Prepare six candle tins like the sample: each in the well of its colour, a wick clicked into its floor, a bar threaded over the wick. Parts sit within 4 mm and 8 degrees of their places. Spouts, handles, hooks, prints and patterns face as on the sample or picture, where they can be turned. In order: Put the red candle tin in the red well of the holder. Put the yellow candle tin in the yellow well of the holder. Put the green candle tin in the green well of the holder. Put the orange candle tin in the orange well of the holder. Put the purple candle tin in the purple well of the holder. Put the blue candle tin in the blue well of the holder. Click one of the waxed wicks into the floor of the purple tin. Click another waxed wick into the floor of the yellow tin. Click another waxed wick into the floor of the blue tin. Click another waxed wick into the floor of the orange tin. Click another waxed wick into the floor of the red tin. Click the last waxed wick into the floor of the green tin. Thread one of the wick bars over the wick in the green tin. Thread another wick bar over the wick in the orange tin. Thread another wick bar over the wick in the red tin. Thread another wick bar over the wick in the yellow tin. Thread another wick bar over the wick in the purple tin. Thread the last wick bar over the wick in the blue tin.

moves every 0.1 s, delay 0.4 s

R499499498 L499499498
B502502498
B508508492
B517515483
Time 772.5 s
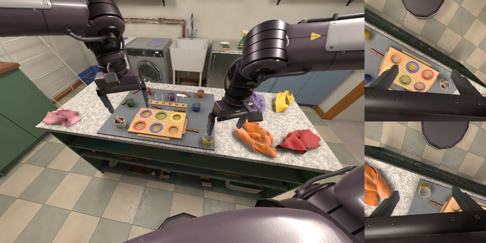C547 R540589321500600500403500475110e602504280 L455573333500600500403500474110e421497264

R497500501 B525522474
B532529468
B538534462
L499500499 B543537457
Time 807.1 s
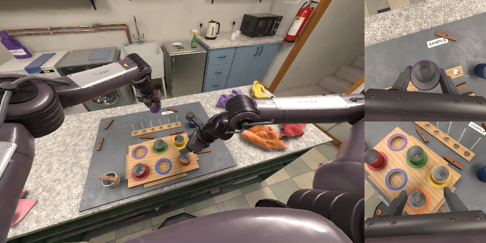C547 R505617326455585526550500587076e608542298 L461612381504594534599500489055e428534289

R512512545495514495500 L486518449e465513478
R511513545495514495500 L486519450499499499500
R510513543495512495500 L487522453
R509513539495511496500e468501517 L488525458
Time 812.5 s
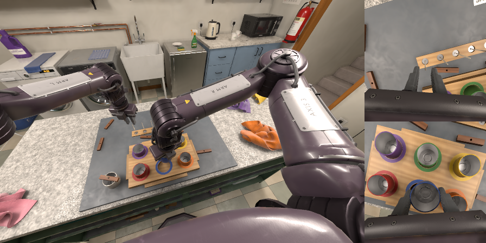C547 R482626314486597521582500557054e559535321 L433623361501599512600500492024e410536283

hold
hold
hold
hold
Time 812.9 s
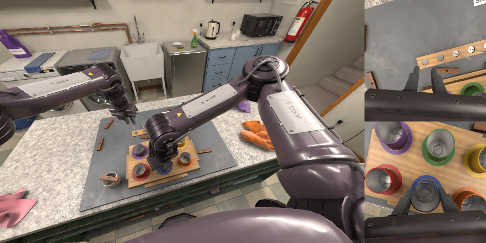C547 R479633309485597521582500558054e552539321 L433623361501599512600500492024e410536282

R501499500
R502499500
hold
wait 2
R500503499 L500513499
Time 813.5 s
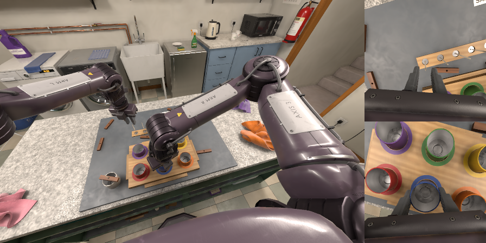C547 R479633310485597521582500558054e553539321 L433623361501599512600500492024e410536283

R500507499 L500527498
R501509499 L500536498
R501509499 L501538498
R500509499 L501532498
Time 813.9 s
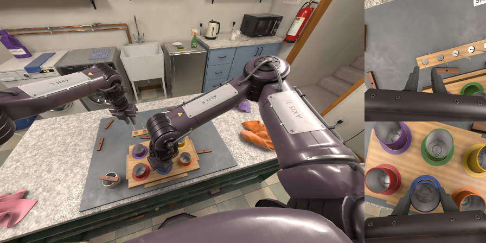C547 R480633310485597521582500558054e553539321 L433624361501599512600500492024e410536283

R500508499 L500521498
R501505498 L501510498
hold
hold
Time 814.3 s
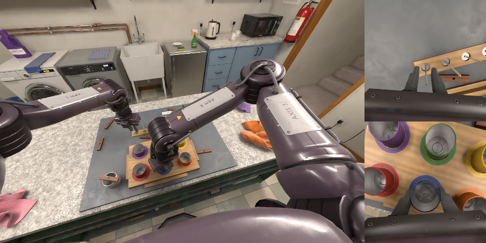C547 R480637310485597521582500558054e552541322 L433640360501599512600500492024e411544284

hold
hold
hold
hold
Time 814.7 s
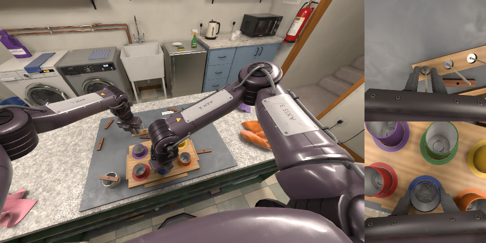C547 R480639310485597521581500558054e552542322 L433644360501599512600500492024e411548285

L500498498
hold
hold
L501499499
hold
R501500499500500500512 L501499499500500500476
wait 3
R500500499
hold
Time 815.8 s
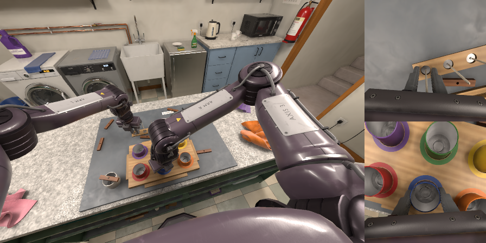C547 R480639310485597521581500558054e552542322 L433644360501599512600500492024e411547285

hold
hold
R501493499
R501482499
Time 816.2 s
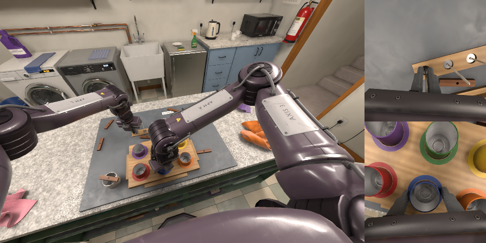C547 R480639310485597521582500558066e552543322 L433644360501599512600500492003e411547285

R501469500
R500458501e508474495
R501456509499500499460e511469493 L501492498
R501461522498500499460e512468490 L500479498
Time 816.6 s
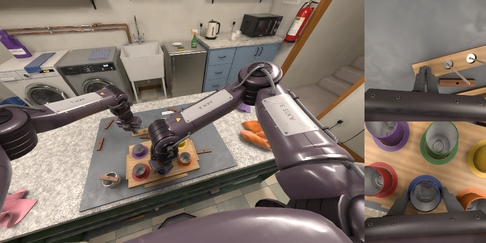C547 R480638310485597521581500558066e552542322 L433644360501599512600500492002e411547285

R501473535498500499460e512475491 L503469493500501500500
R502486543498500498500e508489496 L509463481500503500500
R502495547498500498500e503500500 L514466469500504500500
R502502548498500498469e498505502 L517476458499506500500
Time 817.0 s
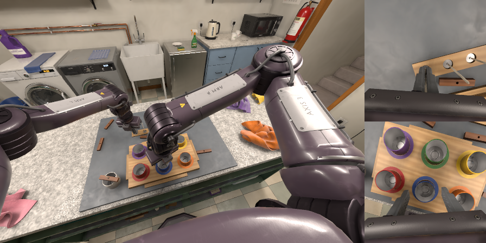C547 R480622312485597521581500558066e555531320 L433642360501599512600500492002e411547285

R502505548498501498500 L520483451499507500500
R502505549498501499500 L522484450500507500500e483487482
R502506548498500499500 L520495456500507500500
R503507547498500498500 L516513466499505500500
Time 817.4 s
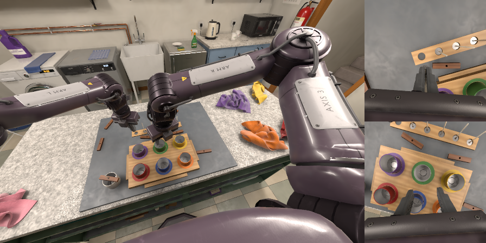C547 R480614330488598517581500558041e559525317 L436628353501599513599500488002e404538279

R502507547499500498500 L510524478499503500500
R501509544499500499500 L503524491
R501510533499500499500 L501516497
R501510520
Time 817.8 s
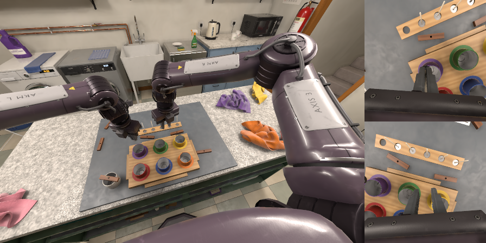C547 R481617352490599513582501558024e555528319 L445622333502599513597501477002e396533271

R501506509 L501500498
R502502502
hold
hold
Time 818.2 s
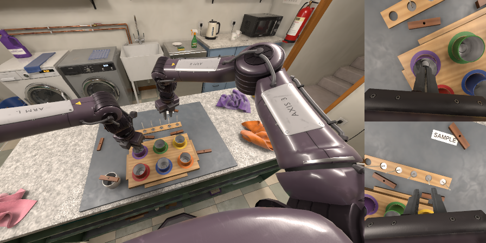C547 R482621371493599510582500558024e545533319 L447632327503599512597500475002e395537271

hold
hold
hold
R501499497
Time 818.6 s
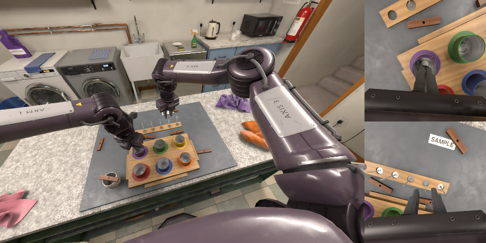C547 R482623374493599510582500558024e542534320 L447632327503599512597500475002e394538271

hold
hold
hold
R502513499 L500508500
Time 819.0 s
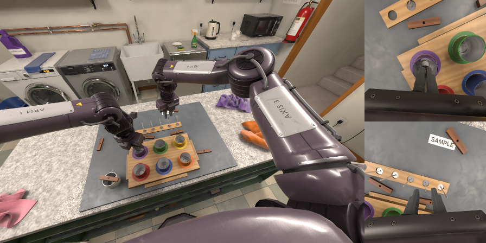C547 R482623374493599510582500558024e543534319 L447632327503599512597500475002e395538271

R502527499499500500500 L500516501
R501536499 L501517500
R501538499 L501513499
R502532499 L500509499
R502521499 L501508499
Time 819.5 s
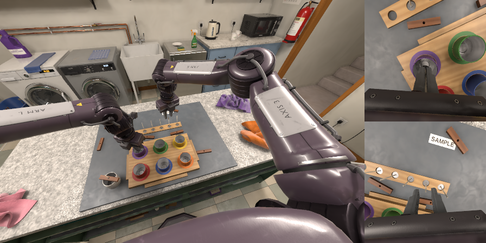C547 R482625374493599511582500558024e543535320 L447634327503599512597500475002e395538272

R501510498 L501508498
L501511498
L500516498
L500518499
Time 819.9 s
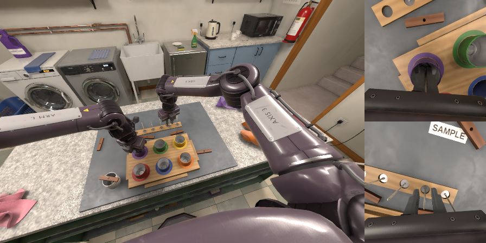C547 R482641374493599509582500558024e540545321 L447640327503599512597500475002e395542272

L500519499
L500517498
L500511497
L500505497
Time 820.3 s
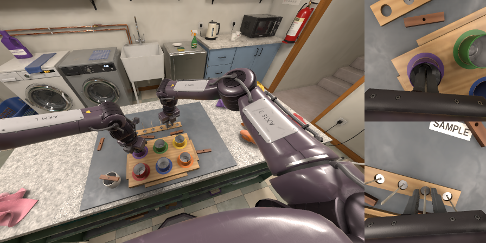C547 R482644375493599510582500558024e539547322 L447641329503599513597501475002e395543274

L500500497
L500497497
L500496497
hold
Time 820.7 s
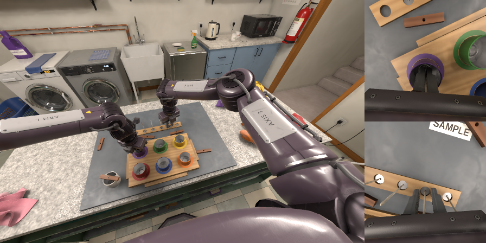C547 R482644375493599510582500558024e539547322 L447642329503599513597501475002e395543274

hold
hold
hold
L500501499
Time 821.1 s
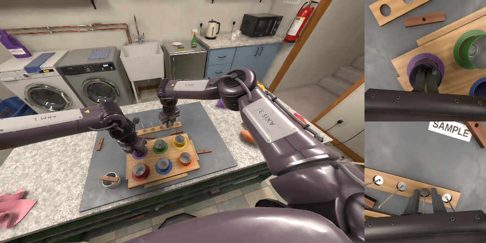C547 R482644374493599509582500558024e540546321 L447641327503599512597500475002e395542273

R501500498500500500476 L500502499500500500510
L500501499500500500506
hold
hold
hold
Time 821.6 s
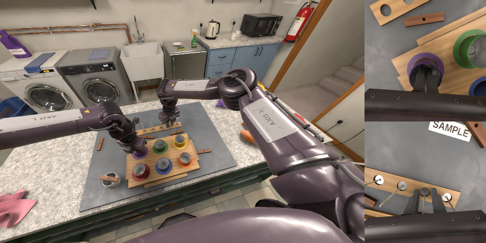C547 R482644374493599509582500558024e540546321 L447641327503599512597500475002e395542273

hold
R501497499 L501498499
R501488499 L502488499
R501477498 L501476499e501486498
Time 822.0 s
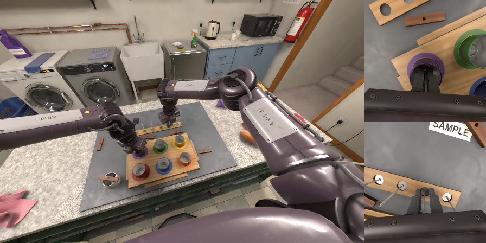C547 R482644374493599509582500558008e540546321 L447641327503599512597500475006e395543273

R503466495 L501464499
R506459490500499500500 L501456498500500500518
R511462480500497500500 L501452499
R516470470500496500500 L501452501e507469494
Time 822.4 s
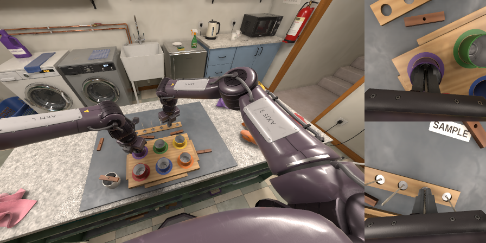C547 R482642374493599509582500558002e540545321 L447639327503599512597500475006e395542272

R520481463499495500500 L500461511500498500500e513472500
R522490459499494500500 L500474523500497500500e517485509
R522500459500493500500 L499494535499495500500
R521508460500493499500 L498510543499494500500
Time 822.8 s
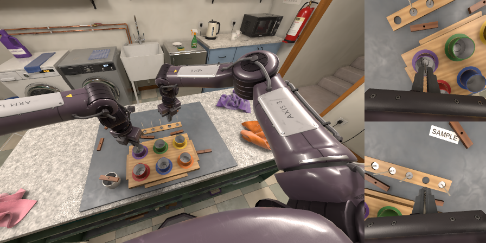C547 R484626369493599510580500559002e548535320 L447621327503599513597500475006e394533269

R517518467499495499500 L497517545500494500500
R511523476499497500500 L497517545501494500500
R506522485 L497517540501494500500
R503516494500499500500 L498517534501495500500
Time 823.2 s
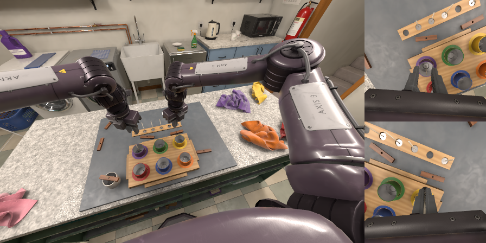C547 R493621353492599509575500567002e564530319 L447610338503599512598500479024e400525272

R501508497 L498516522
L499514510501499501500
L499508502
R499499499
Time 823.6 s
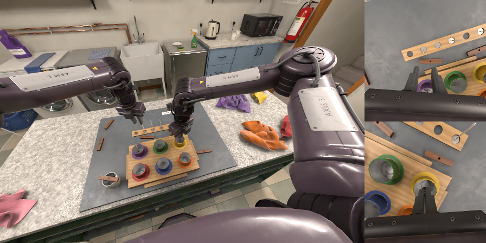C547 R498630341492599508571500570002e571533318 L445617357502599512599499489024e413531282

hold
hold
hold
hold
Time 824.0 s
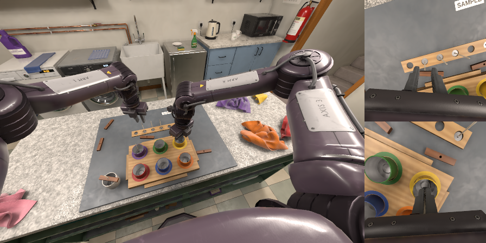C547 R499632341492599508571500571002e571535318 L445623364501599512600500491024e419535286

hold
L500500498
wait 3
R500507499 L499512498
R499515500 L499526497
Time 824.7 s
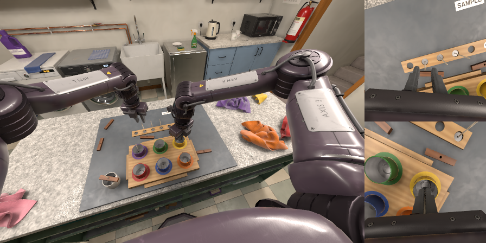C547 R499633341492599508571500571002e571535319 L445623364501599512600500491024e419536287

R499517500 L499536498
R500513499 L500539498500499499500
R500510499 L500532497
R500507499 L499521498500500500500
R500508498e496502501 L500510498
